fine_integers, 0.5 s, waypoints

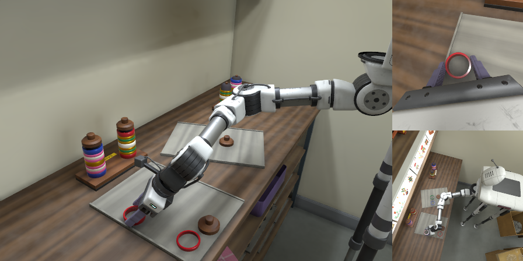R 684 545 28, 57 29 -77, 46 -89 1, 59. Base. Camera 241 943 588, 48 -74 -47, -83 -55 3
68386,54548,2830,-27321,-6738,-9924,5900,0,0,0

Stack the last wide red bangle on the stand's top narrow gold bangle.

69657,48657,8725,-27324,-6731,-9919,5407,-40,41,-4
